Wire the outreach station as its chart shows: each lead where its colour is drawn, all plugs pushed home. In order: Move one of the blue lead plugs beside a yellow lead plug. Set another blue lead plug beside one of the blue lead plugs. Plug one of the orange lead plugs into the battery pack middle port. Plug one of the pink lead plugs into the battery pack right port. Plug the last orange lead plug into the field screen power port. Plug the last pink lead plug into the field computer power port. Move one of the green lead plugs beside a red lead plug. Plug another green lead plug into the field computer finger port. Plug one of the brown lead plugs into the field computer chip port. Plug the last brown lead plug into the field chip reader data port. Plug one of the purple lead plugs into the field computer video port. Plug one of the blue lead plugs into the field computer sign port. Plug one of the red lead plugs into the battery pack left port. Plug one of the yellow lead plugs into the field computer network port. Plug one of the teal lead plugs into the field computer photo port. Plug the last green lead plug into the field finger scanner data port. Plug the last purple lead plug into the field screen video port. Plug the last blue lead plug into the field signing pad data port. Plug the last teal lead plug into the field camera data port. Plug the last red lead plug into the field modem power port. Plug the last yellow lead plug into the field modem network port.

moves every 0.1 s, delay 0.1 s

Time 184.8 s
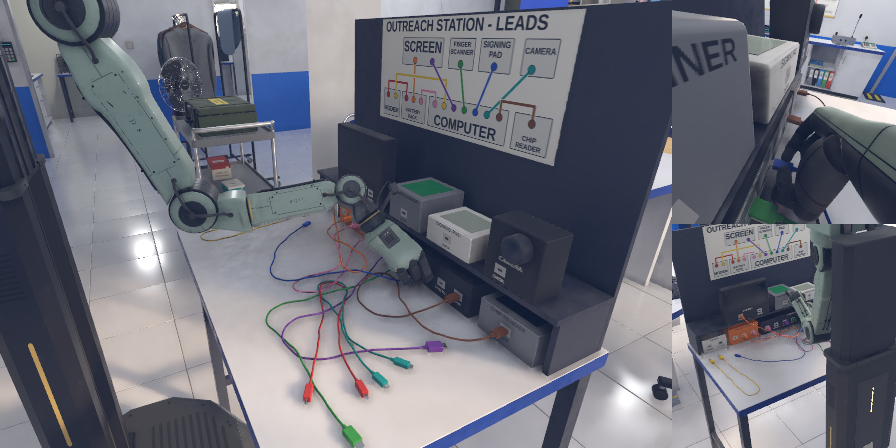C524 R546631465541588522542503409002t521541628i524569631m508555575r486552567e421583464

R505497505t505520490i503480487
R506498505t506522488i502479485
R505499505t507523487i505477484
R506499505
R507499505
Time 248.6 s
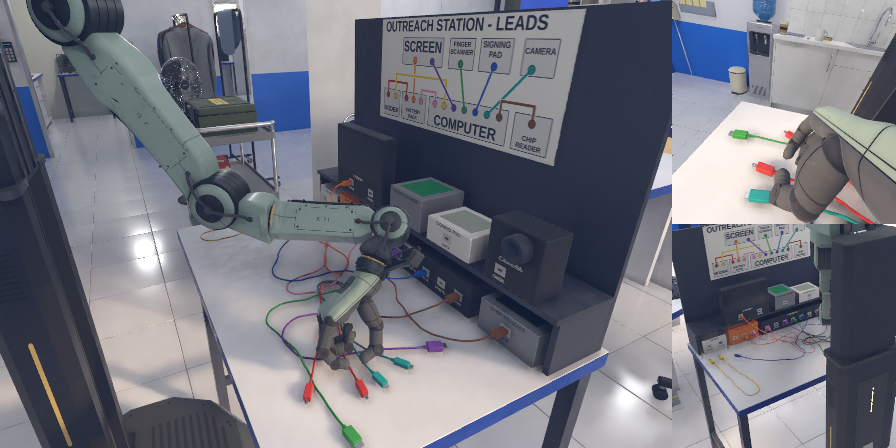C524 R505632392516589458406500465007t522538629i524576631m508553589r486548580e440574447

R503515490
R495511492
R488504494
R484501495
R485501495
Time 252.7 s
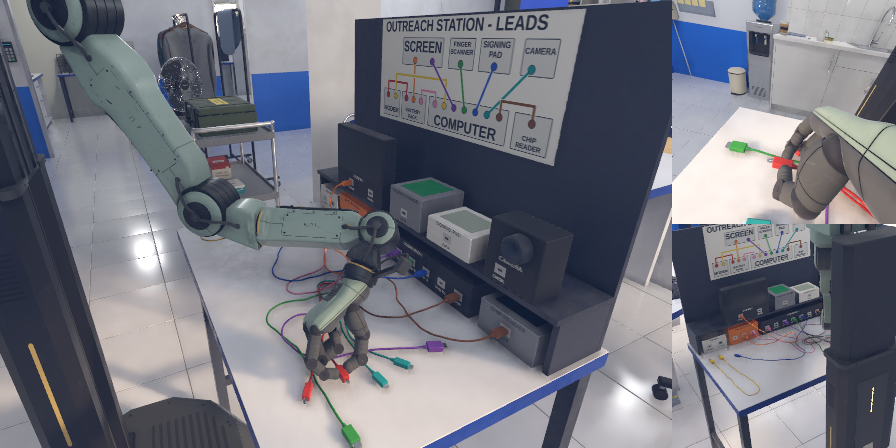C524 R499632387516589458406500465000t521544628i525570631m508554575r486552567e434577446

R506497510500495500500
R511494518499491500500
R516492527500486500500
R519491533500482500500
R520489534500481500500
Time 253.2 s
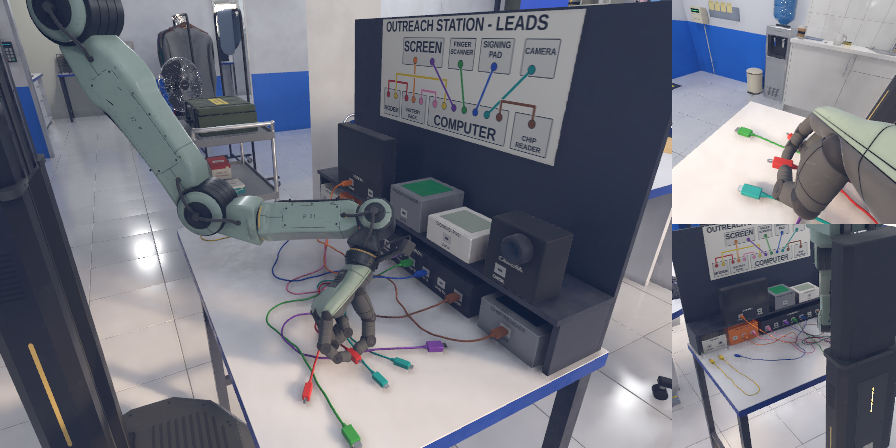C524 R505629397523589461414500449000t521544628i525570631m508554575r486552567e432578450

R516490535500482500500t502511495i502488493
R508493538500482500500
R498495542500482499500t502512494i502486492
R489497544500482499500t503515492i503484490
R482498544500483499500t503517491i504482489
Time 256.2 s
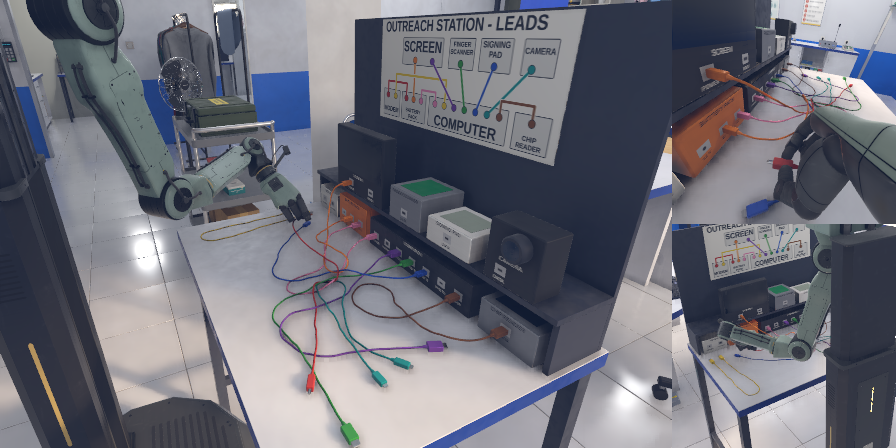C524 R476628547543589517540498408000t520544628i524570631m508554575r486552567e398586484

R540506518499500502500
R531506512
R520505508
hold
hold
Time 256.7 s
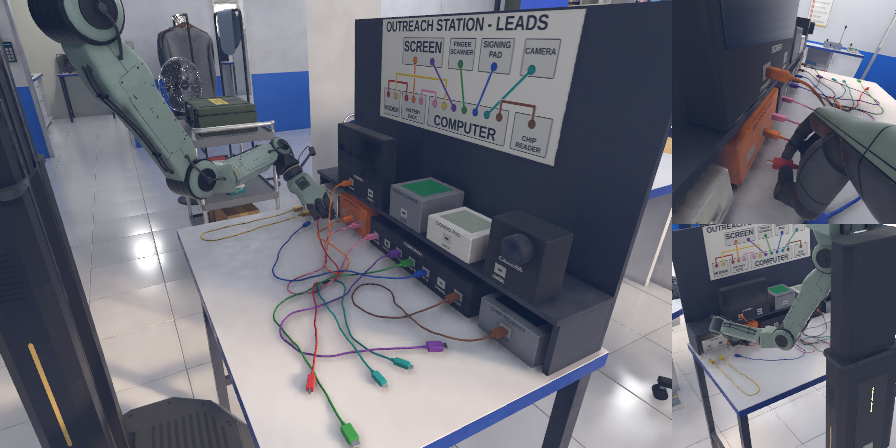C524 R492632556541590516540498408000t520544628i524570631m508554575r486552567e409579499

R500499499t503518490i504480486
Rt502514493i503483489m500501499r500501498
Rt501510495i502487492m500501498
Rt501509496i501488493m500500499r500500499
R500500500i500489493m500500501r500500501
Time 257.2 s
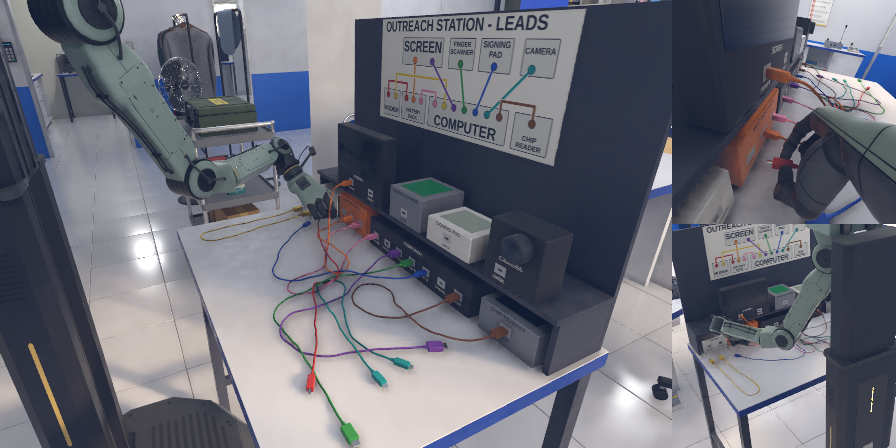C524 R492632555541590516540498408000t519544628i525570631m508555574r486553566e409579499

hold
hold
hold
hold
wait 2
R501500500500502500500
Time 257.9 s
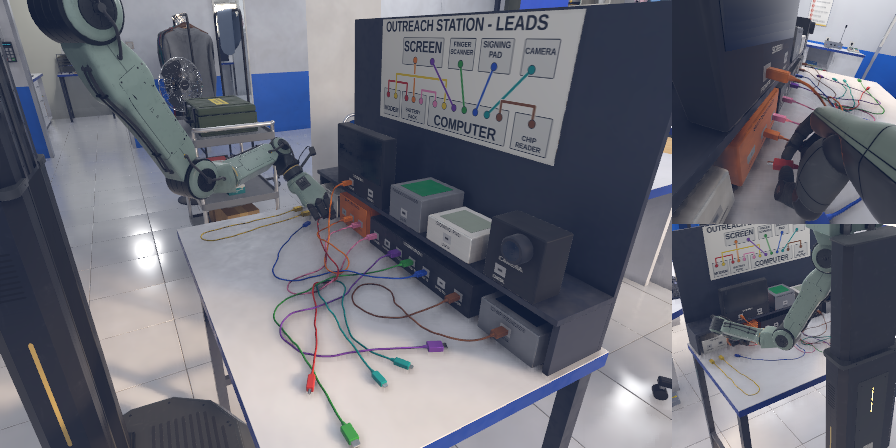C524 R492632555541590516540498408000t519543628i525570631m508555575r486553567e409579499

R501500501500505500500
R502499502500508499500
R502499503500509499500
R502499502501507499500
R501499501501505500500
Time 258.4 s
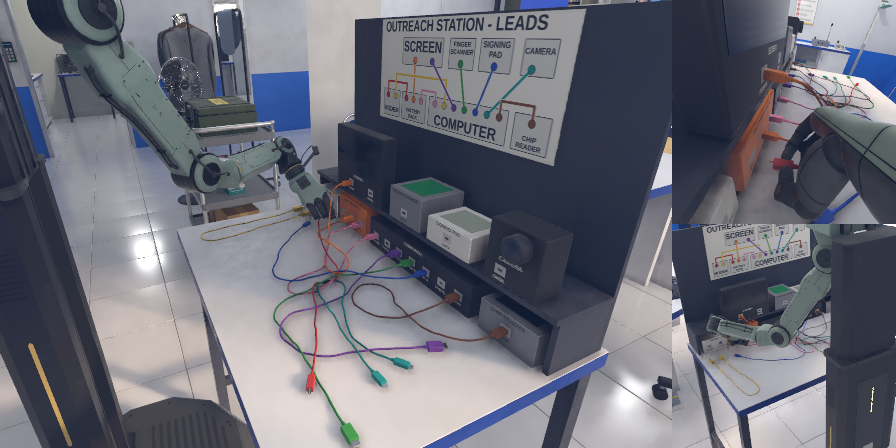C524 R493631556543589512530498405000t519543628i525570631m508555575r486553567e412576503

R501499500500503500500
hold
hold
hold
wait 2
R504500502
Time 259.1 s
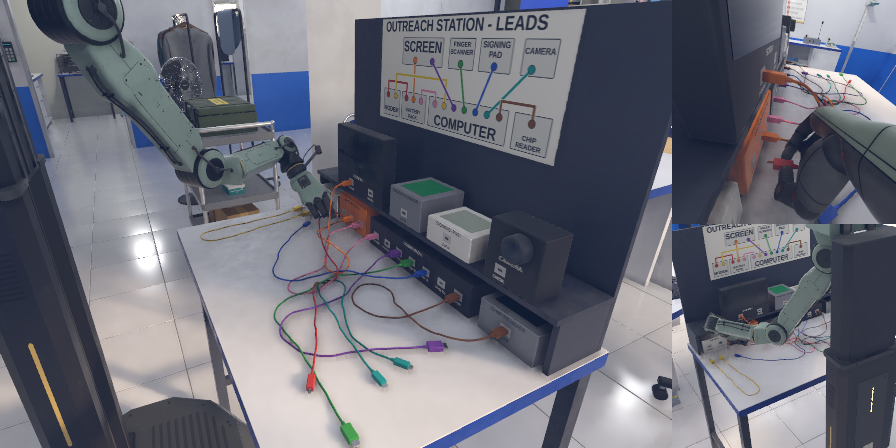C524 R494631556544589510526498403000t519543628i525570631m508555575r486553567e413574505

R508500505
R509500505
R508499504
R506500503
R505499503
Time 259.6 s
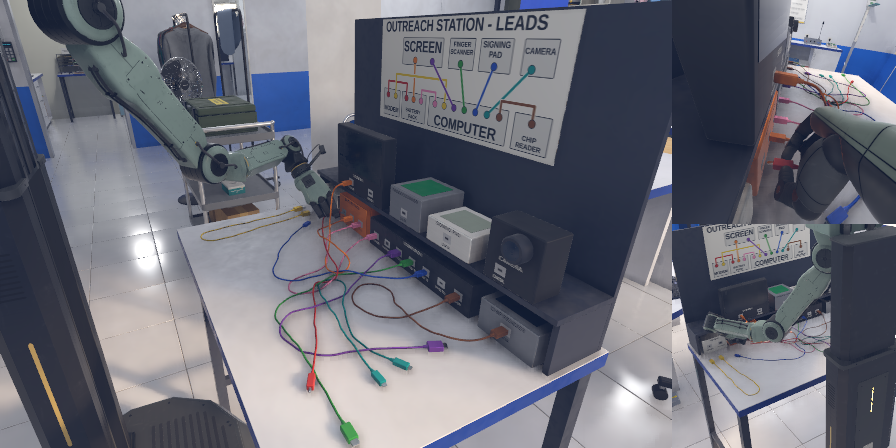C524 R497631558544589510526498403000t519543628i525570631m508555575r486553567e416572508

R503499502
R502499502
Rt502512494i503486491m500499501r500499501
Rt502514493i503484490
Rt503516492i503482489
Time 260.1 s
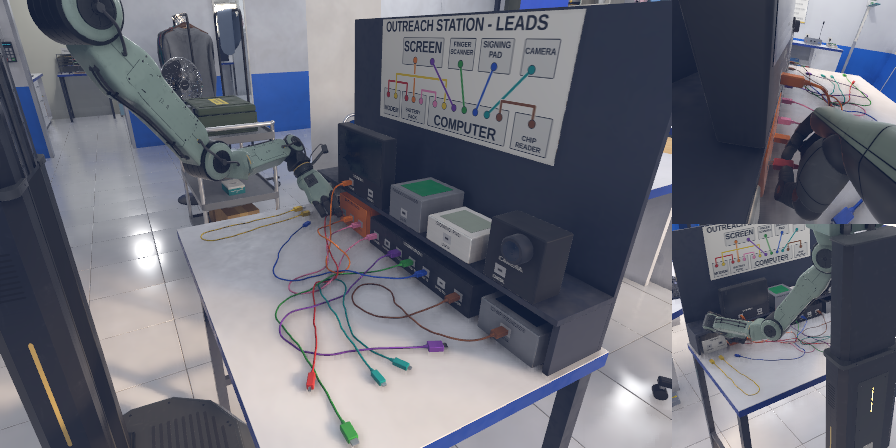C524 R499631559544589510525498403000t519544628i525570631m508555575r486552567e417570509

Rt503518490i501481487
Rt504517491m500500499r500500499
Rt504514493i504484489
Rt504517491i503481487
R501500501
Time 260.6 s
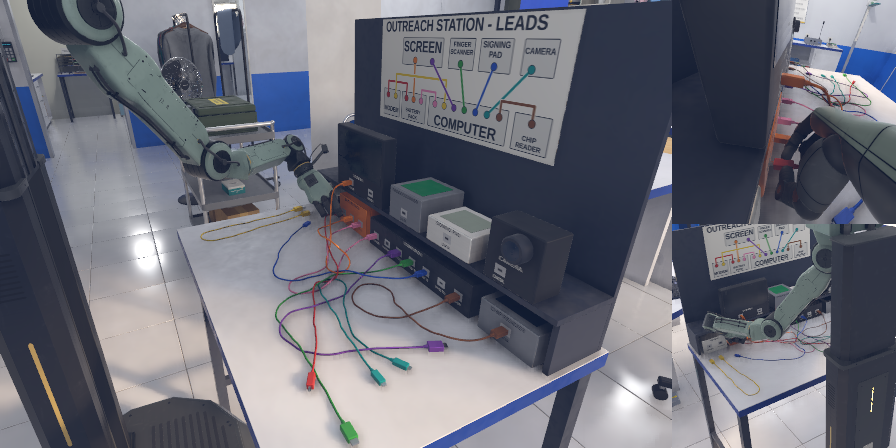C524 R499631559544589510525498403000t518544628i524570631m508554575r486552567e417570509

R503500502
R504499503t505519490i504479486
R504499504t505521488i504477484
R505499504
R505499504500500500500
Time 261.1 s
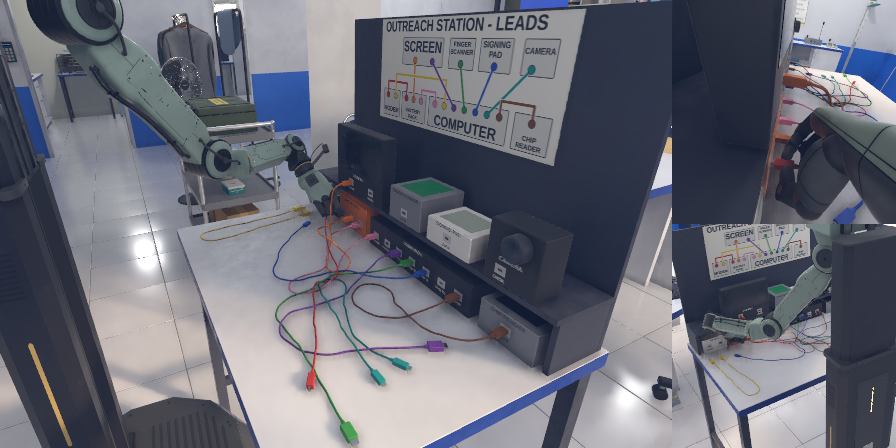C524 R499631559544589510525498403000t518544628i525570631m508554575r486552567e418570510

R505500504
R506500504
R506500504
R506501504
R506501504
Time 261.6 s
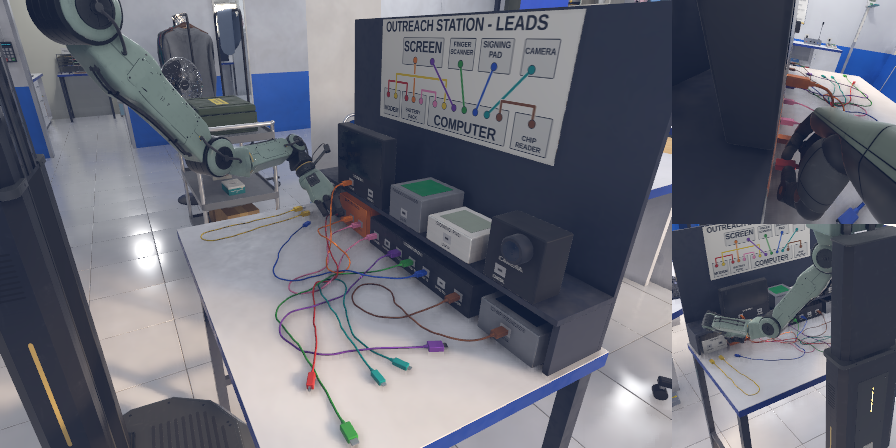C524 R500631559544589510525498403000t516545627i525570631m508554575r486552567e419569511

hold
R501500502
R499500500
R498500500
hold
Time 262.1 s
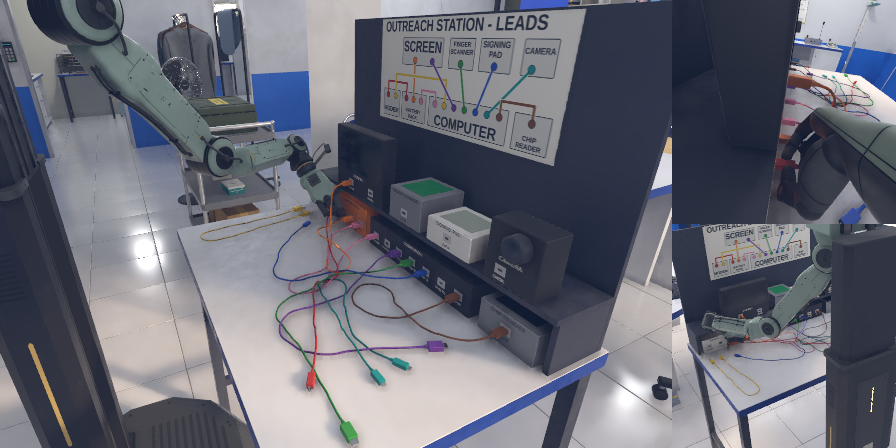C524 R501631560545589510525498403000t516545627i525570631m508554575r486552567e419569511

Rt508518491i504479486
R499500500t508521489i504477484
hold
Rt505516492i503482488
R499500501t502506498i501493497
R499500502t499499500i499500500
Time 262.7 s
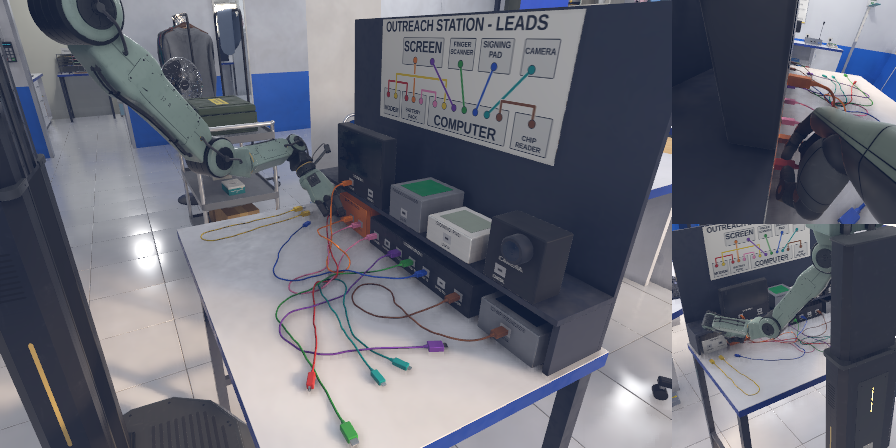C524 R500631560544589510525498403000t517544628i526570631m508554575r486552567e419569511

R500500503i498501500
R499498503t499498500
R495491501i500500499
R490485499500499500500t500496500i500501499
R482489502500496500500i500502499
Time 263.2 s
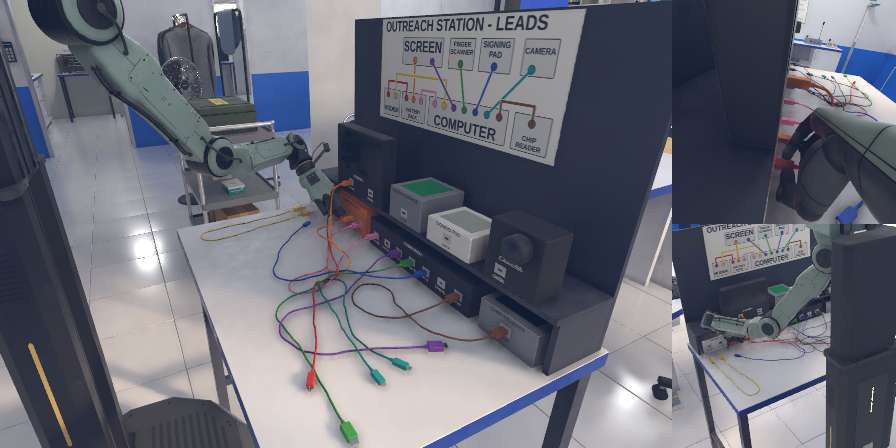C524 R500630560544589510525498403002t516543628i524573632m508554575r486552567e418569511

R475497508500492500500t501497500i500502499m500500502r500499501
R464504513500488500500t503498500m500499507r500498506
R456508518501485500500t504499501m500498509r500497508
R452509519501484500500t504499501i500499500m500498509r500497508
R453508518501484500500m500500507r500499507
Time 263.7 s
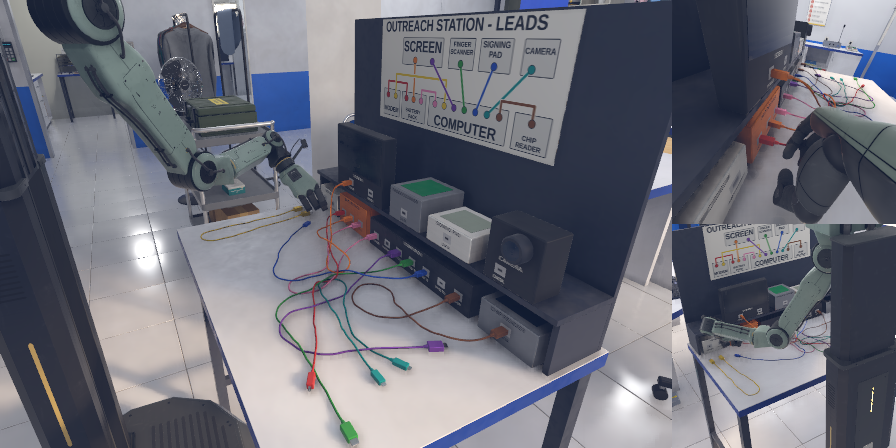C524 R483628566541589519542499409006t519539628i524575631m508552581r486549572e407577504

R463507514501487501500
R474505510500490501500t501500500m500501503
R487503506r500500501
R496501502r500500501
hold
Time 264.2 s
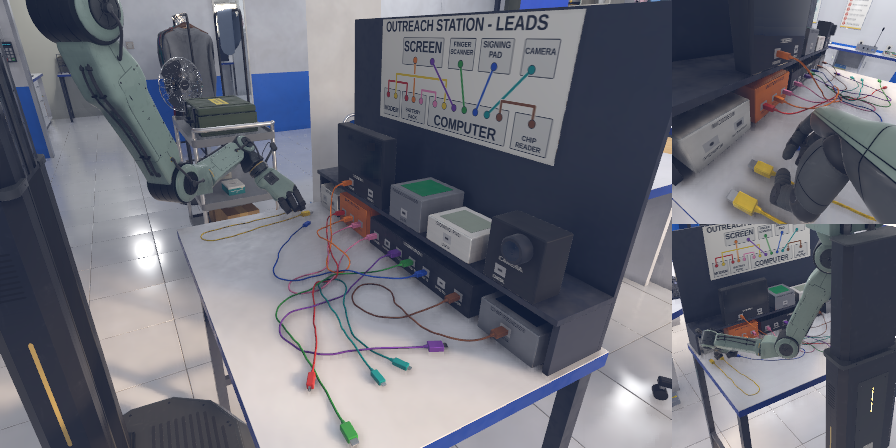C524 R465632574536589527560499420006t522538629i524574631m508552589r486548579e398581498

hold
R509504506500502500500t500498500i499502500
R516508512500503500500t500497500i499503500
R515512512501503500500
R510515507501503500500
